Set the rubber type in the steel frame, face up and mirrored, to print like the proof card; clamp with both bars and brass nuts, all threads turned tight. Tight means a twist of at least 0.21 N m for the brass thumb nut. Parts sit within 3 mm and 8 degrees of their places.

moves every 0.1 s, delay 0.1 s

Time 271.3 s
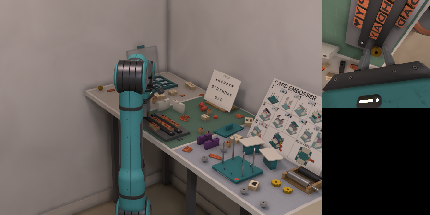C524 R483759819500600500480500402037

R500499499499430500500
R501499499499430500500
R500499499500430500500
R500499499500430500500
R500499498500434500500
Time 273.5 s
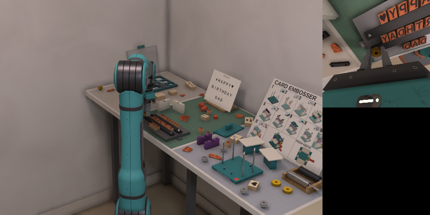C524 R483759819500600500534500406026

R499499499500569500500
R499499499500569500500
R499499499500570500500
R499499500500570500500
R499499500500570500500
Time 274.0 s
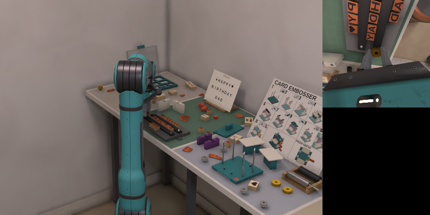C524 R483759819500600500442500419026

R499499500500570500500
R499499500501570500500
R500499500501570500500
R500499500501570500500
R500499500500570500500
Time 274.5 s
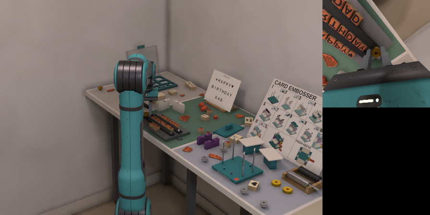C524 R483759819500600500400500503026

R500499500500570499500
R500499500500569499500
R500499500500569499500
R500499500500570499500
R500499500500570499500
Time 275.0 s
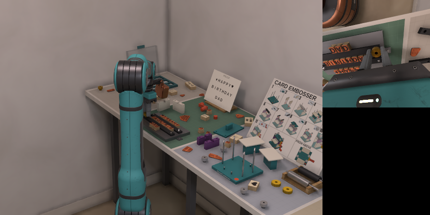C524 R483759819500600500447500585026

R500499500500570499500
R500499499500570500500
R500499499500570500500
R500499499500570500500
R500499499500570500500
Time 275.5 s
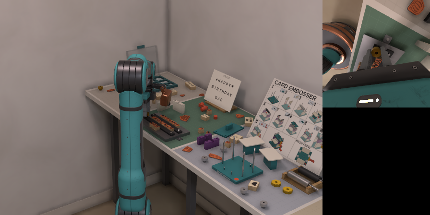C524 R483759819500600500541500591026

R500499499500569500500
R500499499500566500511
R500499499500548500500
R500499499500527500500
hold
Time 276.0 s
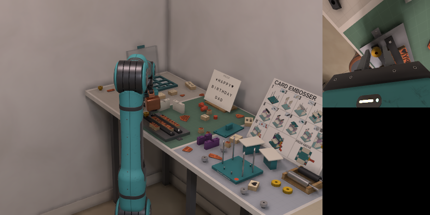C524 R483759819500600500597500523037

R501499499500499500500
R500499499500478500500
R500499499500455500500
R500499499500438500500
R500499499500430500500
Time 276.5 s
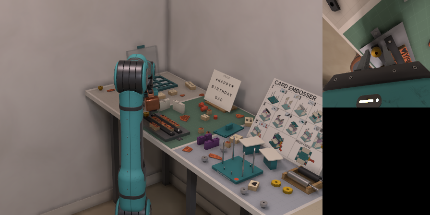C524 R483759819500600500594500533037

R500498499500427500500
R500498498500426500500
R500498498500426500500
R500499498500426500500
R500499499500426500500
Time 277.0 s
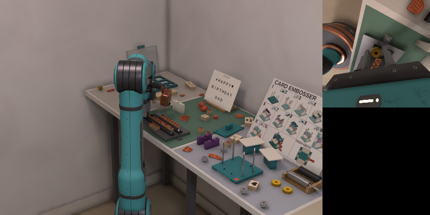C524 R483759819500600500523500597037

R500499499501426500500
R500499499501427500500
R500499499501427500500
R501499499500427500500
R501499499500426500500
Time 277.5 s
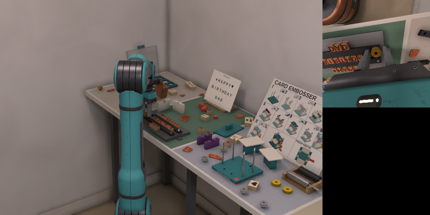C524 R483759819500600500428500569037

R501498499500426500500
R500498499500426500500
R500498499500426501500
R500499499500426501500
R500499499500426500500
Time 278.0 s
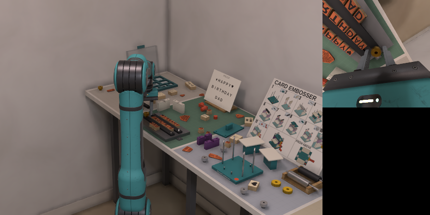C524 R483759819500600500404500474037

R500499499500427500500
R500499499500427500500
R500499499500426500500
R500499499500426500500
R500498499500430500500
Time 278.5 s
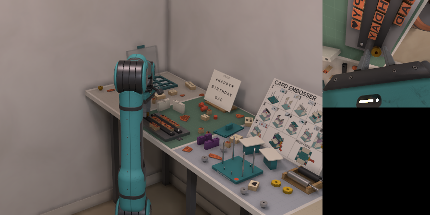C524 R483759819500600500473500404037

R500498499499449500500
hold
hold
R500499499500497500464
hold
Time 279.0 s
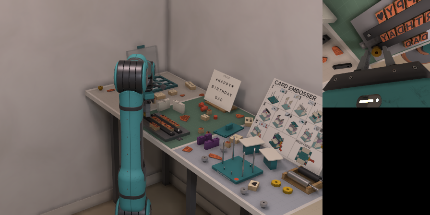C524 R483759819500600500537500407037

hold
hold
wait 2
R500499499501523500500
R500499499501546500500
R500499499501565500500
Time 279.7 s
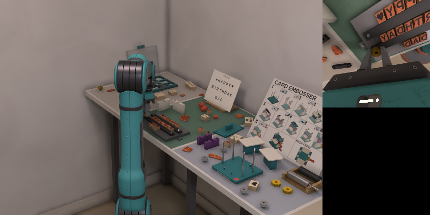C524 R483759819500600500534500406026

R500499499501571500500
R500499499501573500500
R500499499501574500500
R500499499501574500500
R500499499501574500500
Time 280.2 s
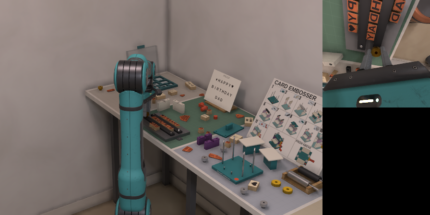C524 R483759819500600500442500418026

R500499499500574499500
R500499499500574499500
R500499499500574499500
R500499499500574499500
R500499499500574499500
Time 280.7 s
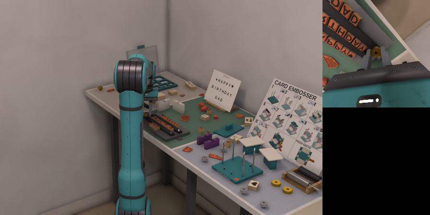C524 R483759819500600500400500508026

R500499499500574499500
R500499499500574499500
R500499499500575499500
R500499499500575500500
R500499499500572500500
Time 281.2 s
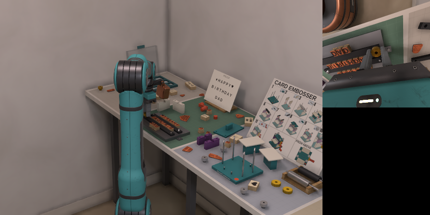C524 R483759819500600500455500589027

R500498499500552500500
R499498499500530500500
hold
hold
hold
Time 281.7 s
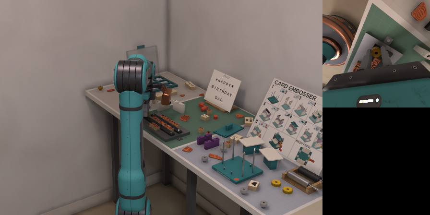C524 R483759819500600500520500598026

hold
R500498499500507500500
R500498499500514500500
R500499499500514500500
hold
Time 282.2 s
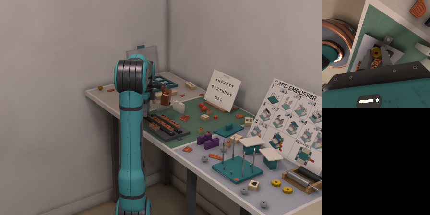C524 R483759819500600500528500596026

hold
hold
hold
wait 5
R501499499500509500500
R501499499500515500500
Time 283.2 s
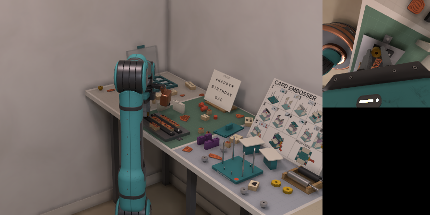C524 R483759819500600500533500594026

R500499499500515500500
R500499499
hold
hold
hold
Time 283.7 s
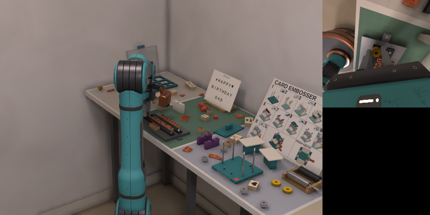C524 R483759819500600500546500589027

R500499499501501500510
hold
hold
R500499499500501500500
hold
hold
